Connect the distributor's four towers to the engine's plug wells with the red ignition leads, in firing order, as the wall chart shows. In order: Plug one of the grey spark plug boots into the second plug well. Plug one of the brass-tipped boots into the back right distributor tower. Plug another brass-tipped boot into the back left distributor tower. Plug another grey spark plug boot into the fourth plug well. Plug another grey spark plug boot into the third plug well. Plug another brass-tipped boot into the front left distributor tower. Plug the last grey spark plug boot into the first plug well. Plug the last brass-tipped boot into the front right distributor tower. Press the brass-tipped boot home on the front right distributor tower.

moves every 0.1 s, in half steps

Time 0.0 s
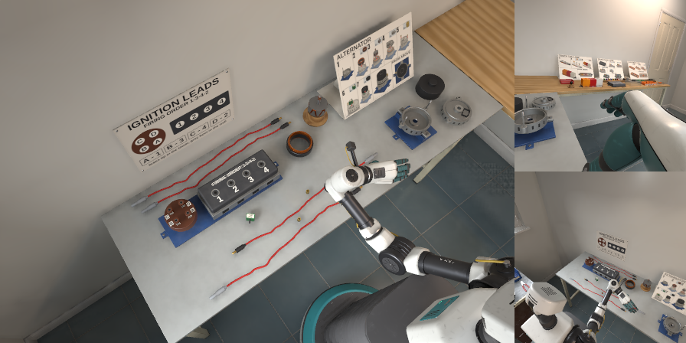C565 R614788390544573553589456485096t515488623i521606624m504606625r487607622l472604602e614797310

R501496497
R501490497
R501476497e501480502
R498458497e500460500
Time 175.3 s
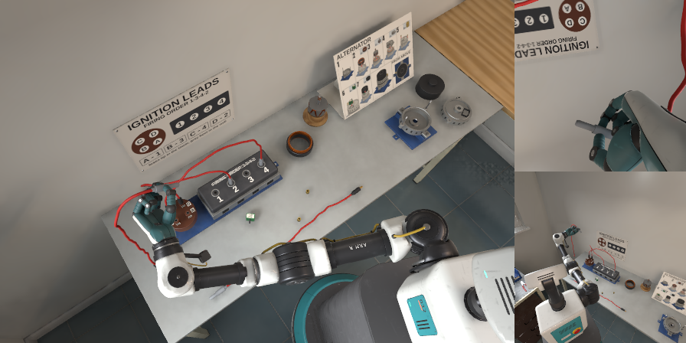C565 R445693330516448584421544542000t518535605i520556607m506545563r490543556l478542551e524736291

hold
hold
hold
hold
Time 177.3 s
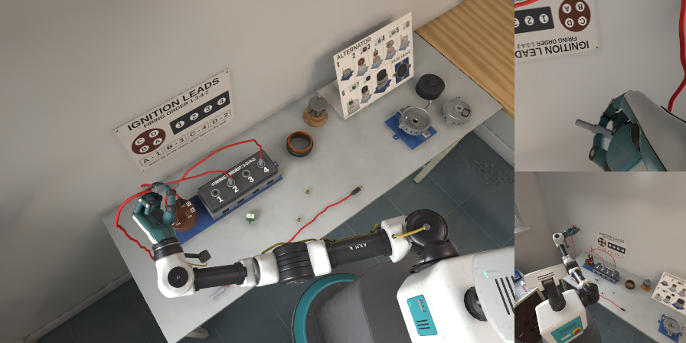C565 R445693330516448584421544542000t518535605i520556607m506545563r490543556l478542551e524736291

hold
hold
hold
hold
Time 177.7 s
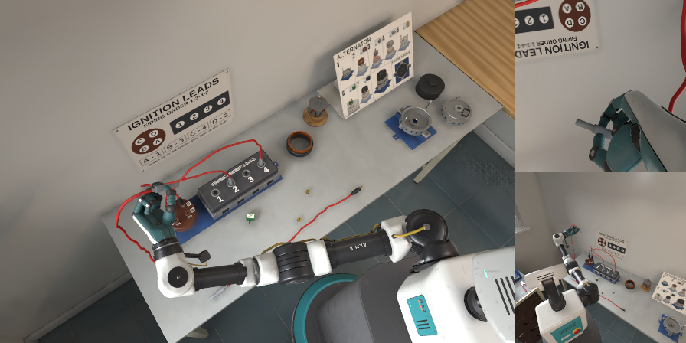C565 R445693330516448584421544542000t518535605i520556607m506545563r490543556l478542551e524736291

hold
hold
hold
hold
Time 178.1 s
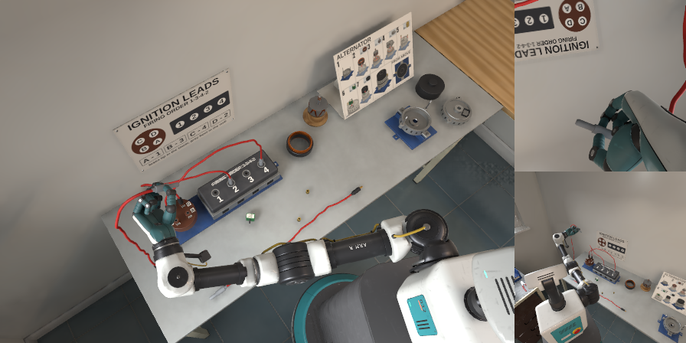C565 R445693330516448584421544542000t519535605i520556607m506545563r490543556l478542551e524736291

hold
hold
hold
hold
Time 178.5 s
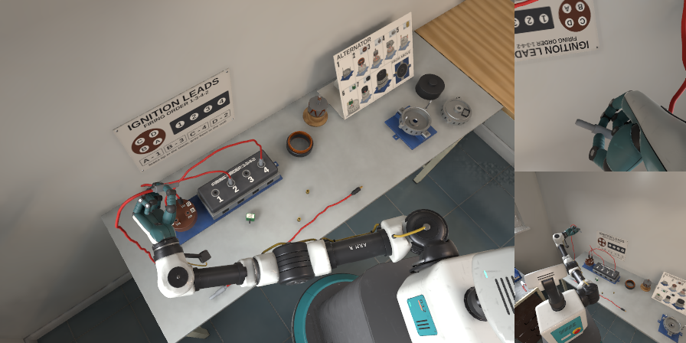C565 R445693330516448584421544542000t519535605i520556607m506545563r490543556l478542551e524736291

hold
R503494493498496501500
R501492487495492503500
R500492481493488504500
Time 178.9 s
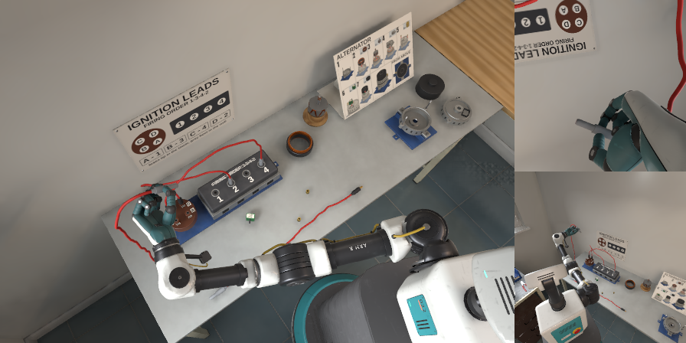C565 R445693329513450585419544539000t519535605i520556607m506545563r490543556l478542551e524736291

R499492479494486506500
R498492478493482507500
R499492477492480505500
R499494477490478506500
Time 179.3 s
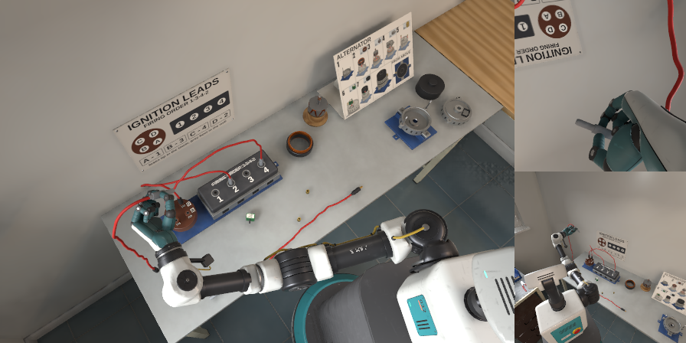C565 R443692325504454589414543526000t519535605i520556607m506545563r490543556l478542551e525739288

R501498478490478506500
R503504482490474506500
R507514489492472505500
R517534508497472502500
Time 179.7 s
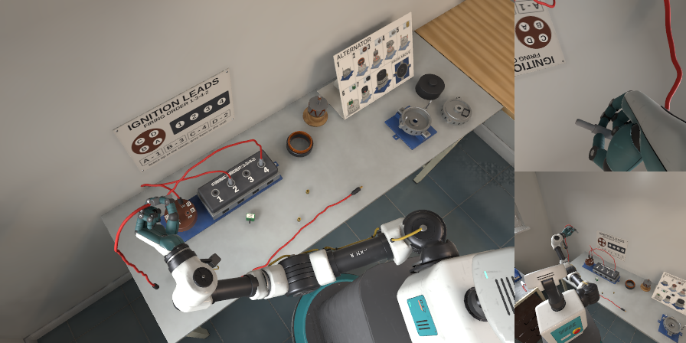C565 R443694322490460591409541508000t519535605i520556607m506545563r490543556l478542551e528746286

R526554533501476497500
R534572557507484493500
R538576568511494491500
R539582570509500492500
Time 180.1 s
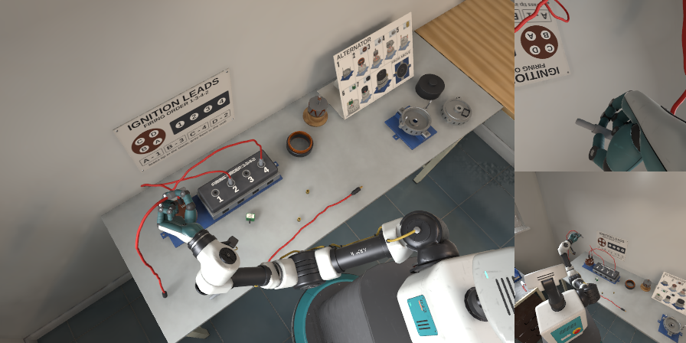C565 R448709333479457588411545501000t519535605i520556607m506545563r490543556l478542551e535764293

R538584568504500495500
R538586564497500499500
R538586564494498502500
R539586563490498504500
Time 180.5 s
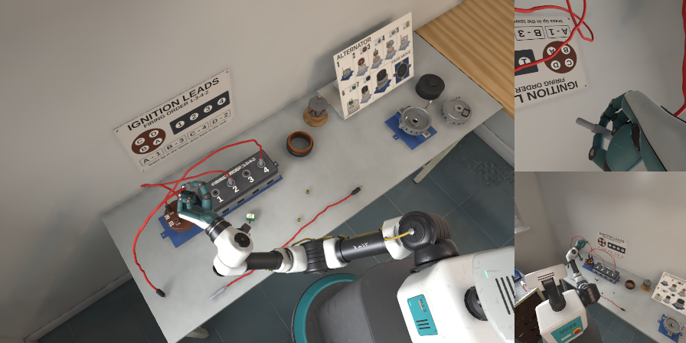C565 R455726346478458588411546499000t519535605i520556607m506545563r490543556l478542551e545778305

R541588562489496505500
R543586558485496507500
R545588557482496509500
R549586554479496511500
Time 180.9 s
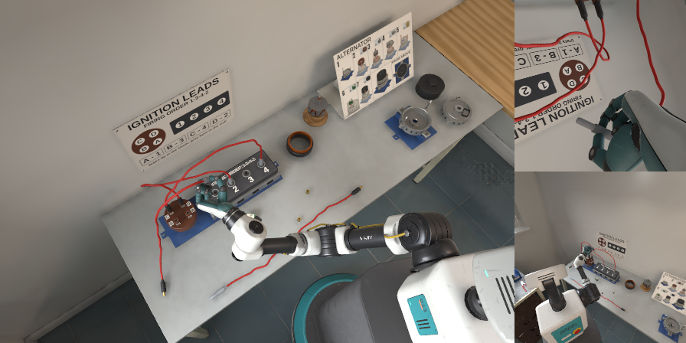C565 R463745358477467591409541492000t519535605i520556607m506545563r490543556l478542551e559788319

R549584552477494512500
R551584551474492512500
R554586549471492511500
R557586545470492512500
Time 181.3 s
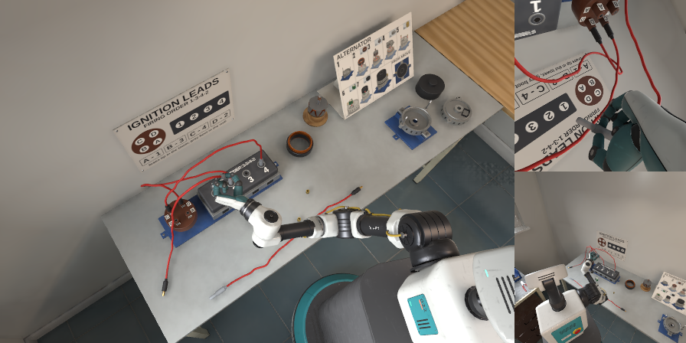C565 R473763369474481595407532481000t519535605i520556607m506545563r490543556l478542551e575792336

R557584542469492510500
R554580541467492511500
R551578539467492511500
R543572539468494513500
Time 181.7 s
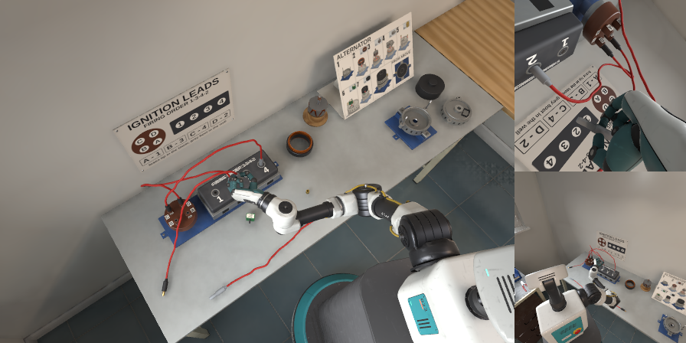C565 R483780377469500595407519469000t519535605i520556607m506545563r490543556l478542551e593787355

R536566541471494514500
R523558547476494515500
R513552551484494515500
R503546550487494513500
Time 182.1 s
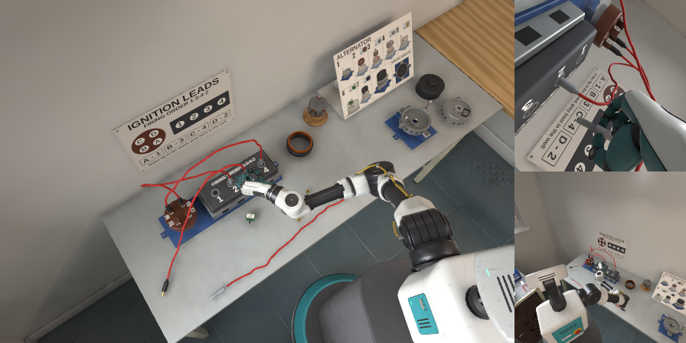C565 R488792387464510593407505464000t519535605i520556607m506545563r490543556l478542551e602776369

R497542544489494509500t503515493i503485489
R492540536492494505500
R490538530495496503500
R491534523497498502500
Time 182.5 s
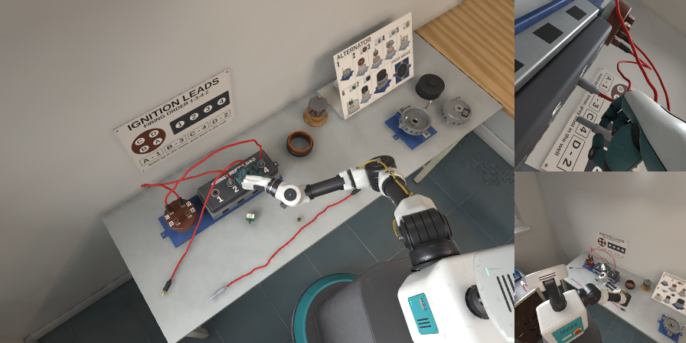C565 R486801394461513591408500461000t519535606i519555606m506545563r490543556l478542551e603772372

R491528515
R494516506
hold
hold
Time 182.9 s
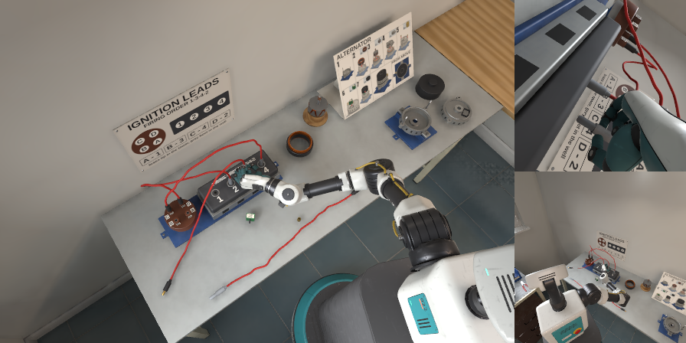C565 R485804396461514591408500461001t520534607i519556606m506545563r490543556l478542551e602774370

hold
Rt502518490i503486490
R499496498
R497496499
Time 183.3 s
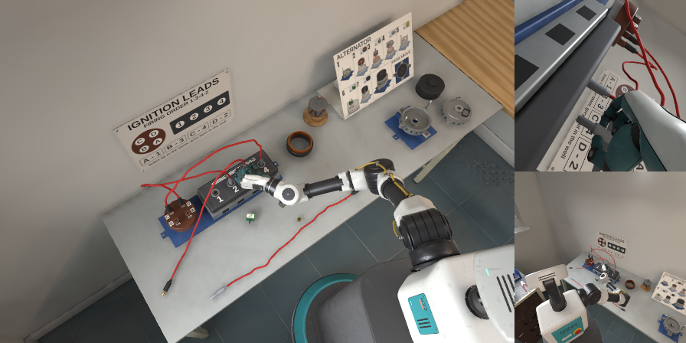C565 R485804396461514591408500461003t520533607i519557606m506545563r490543556l478542551e602774370

hold
hold
hold
hold
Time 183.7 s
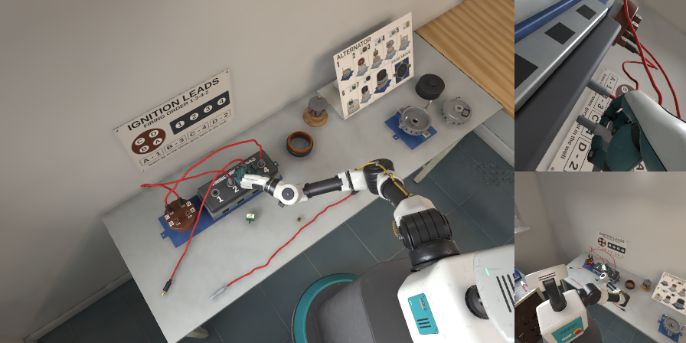C565 R485804396461514591408500461003t520533607i519557606m506545563r490543556l478542551e601774370

hold
hold
R505498497
R512498497
R515500498
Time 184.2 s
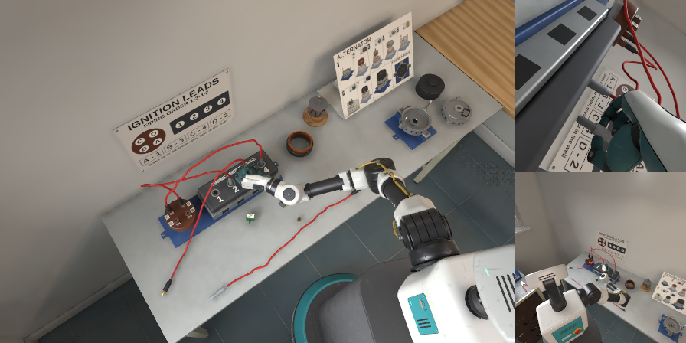C565 R486804396461514591408500461003t519533607i519557606m506545563r490543556l478542551e602774371

R513502499
hold
hold
hold
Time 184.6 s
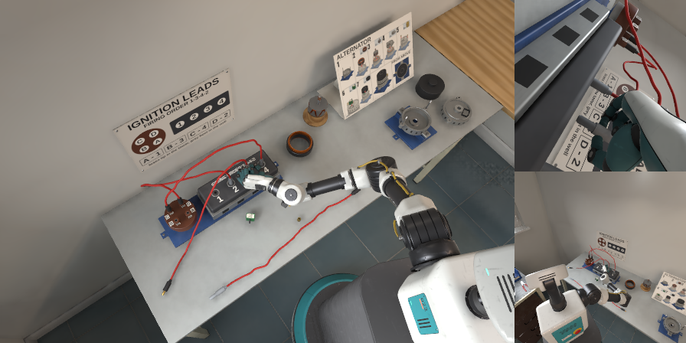C565 R488805396461514591408500461003t519533607i519557606m506545563r490543556l478542551e603773371

hold
hold
Rt502519489i503484491
R501498497
R502502499
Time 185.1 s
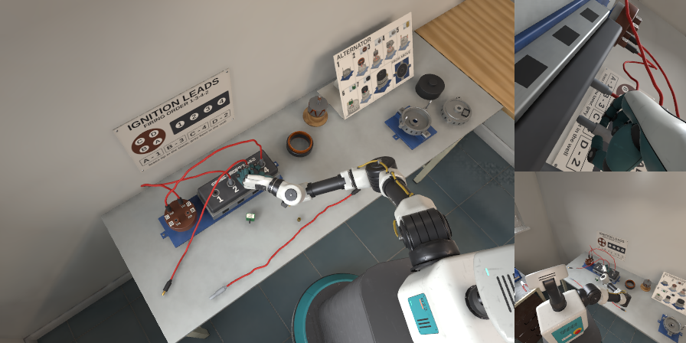C565 R488805396461514591408500461003t519533607i519557607m506545563r490543556l478542551e603773371

R500506500
R500508500
R499506498
R501506497
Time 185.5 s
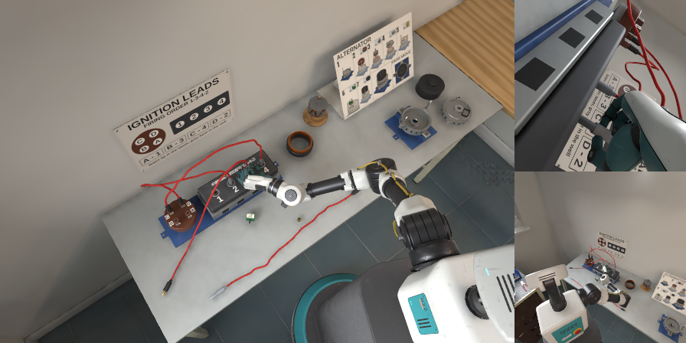C565 R488807396461514591408500461003t519533607i519557607m506545563r490543556l478542551e603774370

R501508497
R499508498
R497506499
R497506499
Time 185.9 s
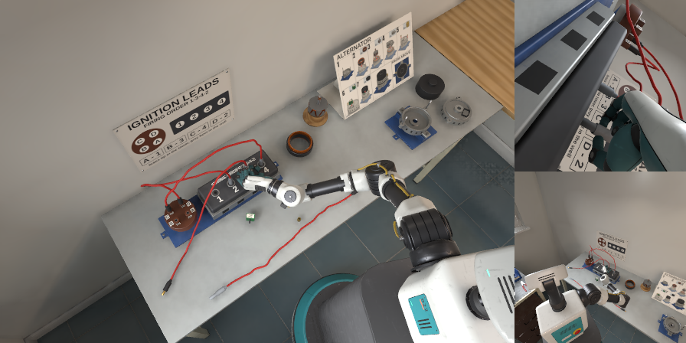C565 R487808396461513591408499461003t518533607i518558607m506545563r490543556l478542551e603775369

R497508499
hold
hold
hold
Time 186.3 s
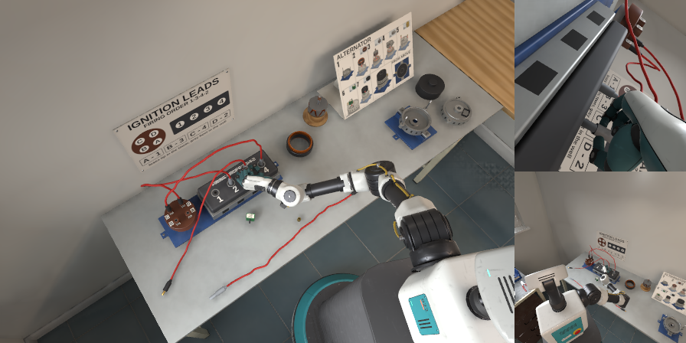C565 R487808396461514591408499461003t517533607i518558607m506545563r490543556l478542551e603775369

R502498499
R502492499
R497490499
R496490500
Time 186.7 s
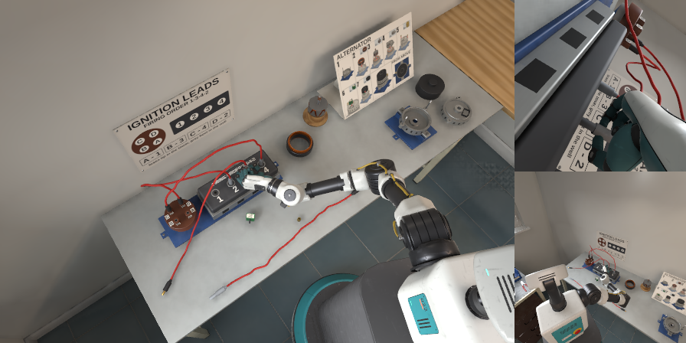C565 R487807397461514591408500461003t519533607i518558607m506545563r490543556l478542551e603775370

hold
hold
hold
hold
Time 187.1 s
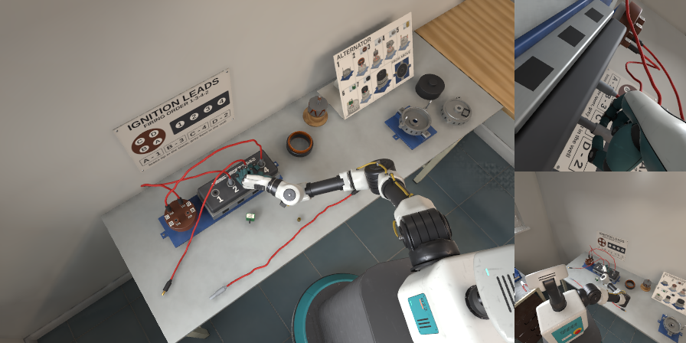C565 R487807397461514591408500461003t519533607i518558607m506545563r490543556l478542551e603774370

Rt502519489
hold
hold
hold
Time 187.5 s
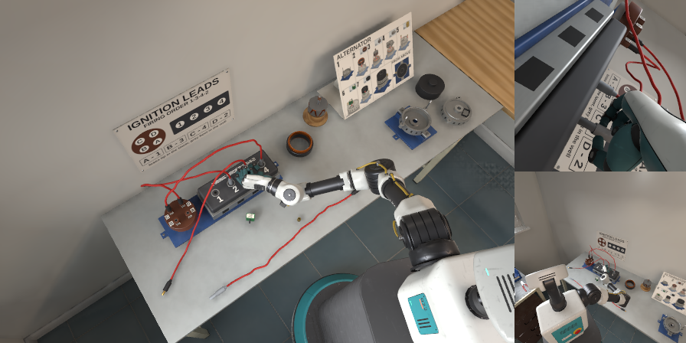C565 R487807397461514591408500461003t518533607i518558607m506545563r490543556l478542551e603774370

hold
hold
hold
hold
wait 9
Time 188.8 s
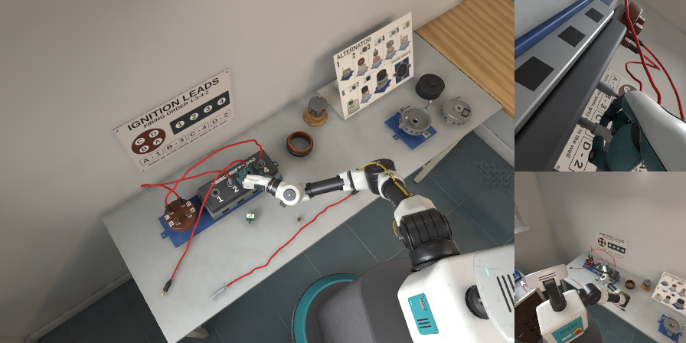C565 R487807397461514591408500461003t518533607i518558607m506545563r490543556l478542551e603774370

hold
hold
hold
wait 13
Rt501519488i503484491
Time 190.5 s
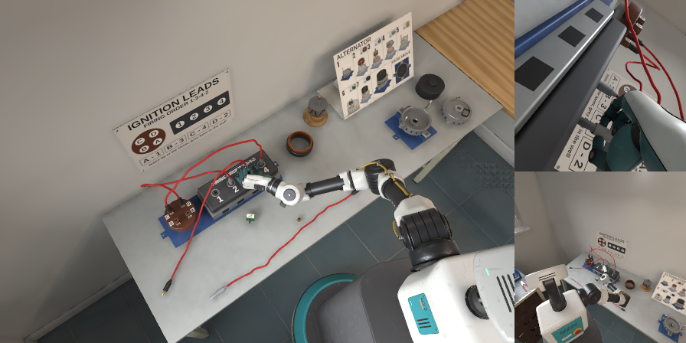C565 R487807397461514591408500461003t518533607i518558607m506545563r490543556l478542551e603774370

hold
hold
hold
Rt504517490i503482489
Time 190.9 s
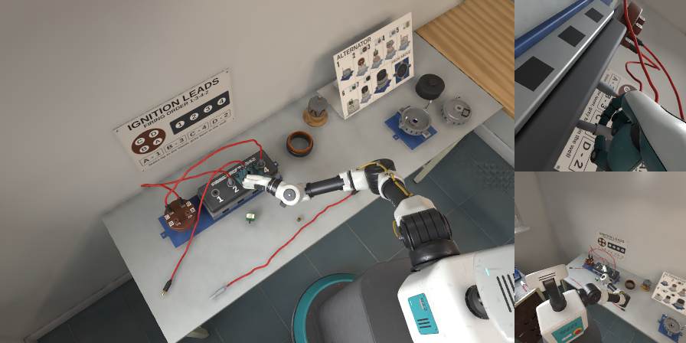C565 R487807397461514591408500461002t516535605i519559609m506545563r490543556l478542551e603774370

hold
hold
hold
R495496496
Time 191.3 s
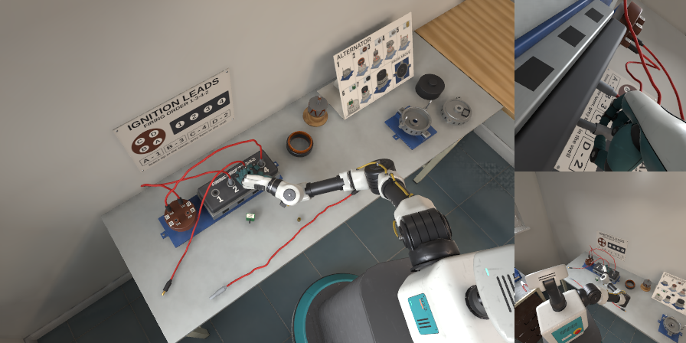C565 R487807397461514591408500461002t517534605i518559609m506545563r490543556l478542551e603774370

R491496494
hold
R497496495
hold
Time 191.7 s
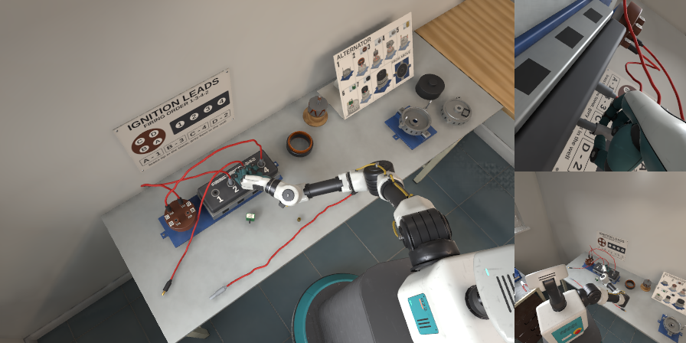C565 R486807396461514591408500461002t517534605i518559609m506545563r490543556l478542551e602775369

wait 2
R503500498
R503504498t503516492i504482488
R502506499
R502506499
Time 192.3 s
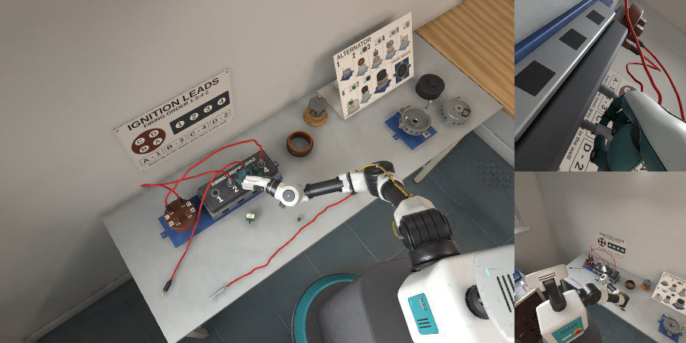C565 R486808397461514591408500460002t517534605i518559609m506545563r490543556l478542551e602776369

R503504498
R506504498
R504502500
R506500501
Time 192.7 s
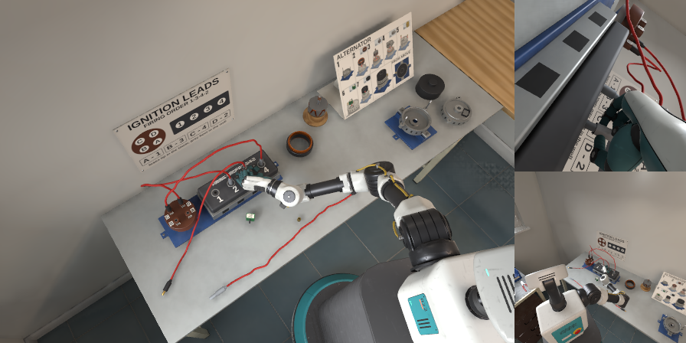C565 R487809397461514591408499460002t517534605i518559609m506545563r490543556l478542551e602776369

R503500501
hold
hold
hold
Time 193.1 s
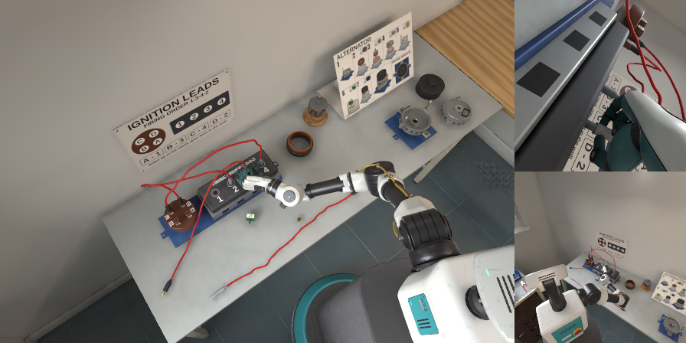C565 R487809397461514591408499461002t517534605i518559609m506545563r490543556l478542551e602776369

Ri504481487
R502500499495500496500t504518491i505480486
R502504499484500493500i505480485
R502508499476500489500
R501508497471498488500
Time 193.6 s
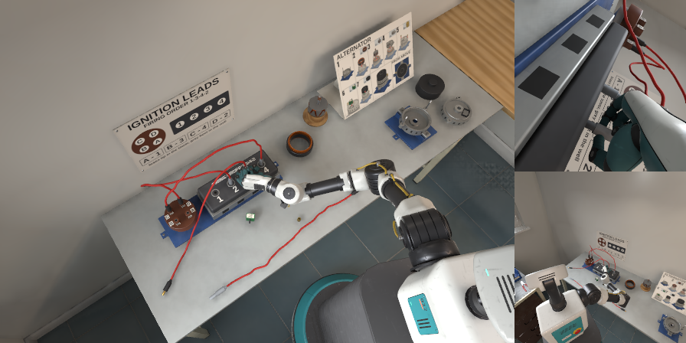C565 R487810397462523589408499461003t518534606i518558608m506545563r490543556l478542551e603774370

R502514496476498489500
R503522498486500492500
R503530498
R502534496
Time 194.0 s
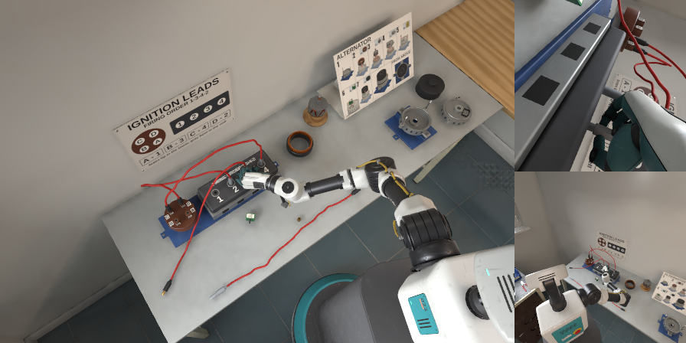C565 R487813397462534586408500460003t517534606i518558608m506545563r490543556l478542551e602773371

R503540498t503519489i504481487
R501544502
R502536499499500498500
R502532496
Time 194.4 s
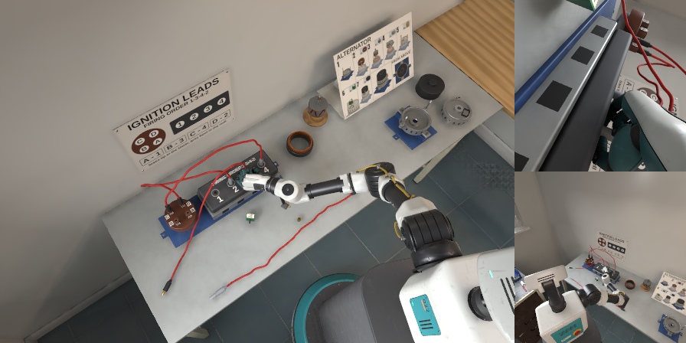C565 R487817397462534586408499460002t513534605i518559608m506545563r490543556l478542551e602776368

R502530496
hold
R503526498
R503516498
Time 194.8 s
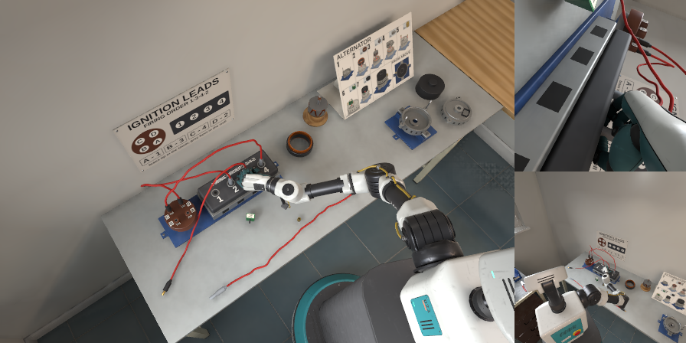C565 R487817397462535586408498460002t513535605i518559608m506545563r490543556l478542551e601776368

R502508496
R502502496
R502500496
hold
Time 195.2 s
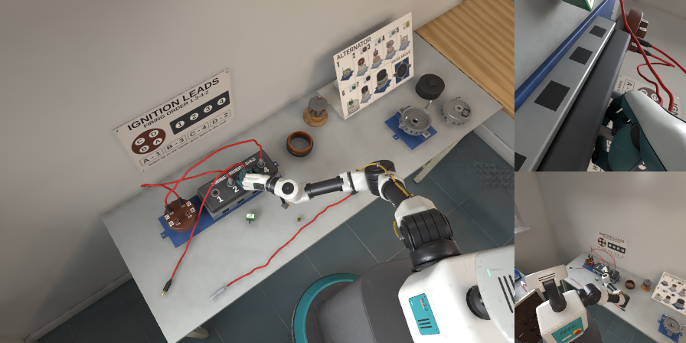C565 R487816397462535586408499460002t514534605i519559608m506545563r490543556l478542551e602775369

hold
R501494494
R500490496503502501500
R500488496
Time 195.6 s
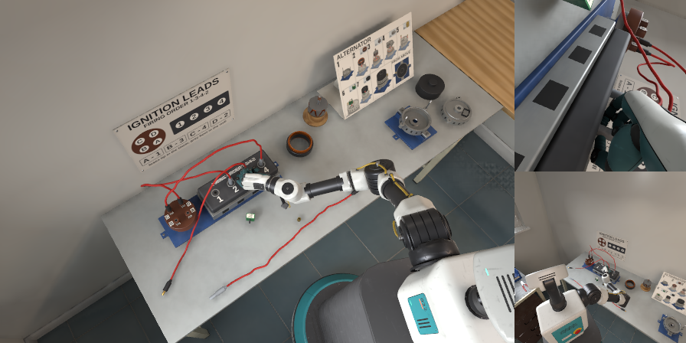C565 R487816397463535586408499461002t516534605i519559608m506545563r490543556l478542551e602775370

hold
hold
hold
R500496496t501510495i501489494
R500498496t499500500i500499500
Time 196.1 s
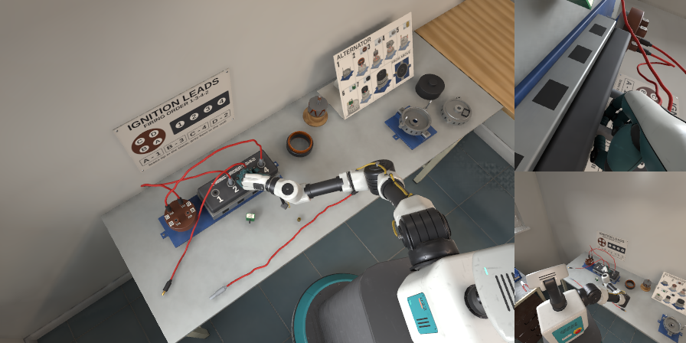C565 R487816397463534587408499461003t516534606i518559608m506545563r490543556l478542551e603775369

Rt500498500i500502500
R501496497t501496501i501504499
R501496494t500489499i500511498m500499503r500499502l500499501
R503496493t500490499i499512499m500499507r500496504l501498505
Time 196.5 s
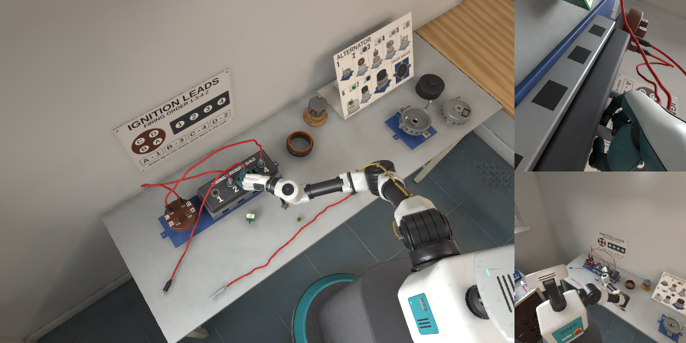C565 R487815396463534586408499461010t516529607i519564608m506545563r490543556l478542551e603775369

R506494487t500494500i498507500m500498507r500499505l500499504
R511490479i499501500m500499507r500499503l501498504
R514484465t501501501m500500505r500501504l500499504
R516482462i500499500l501499504
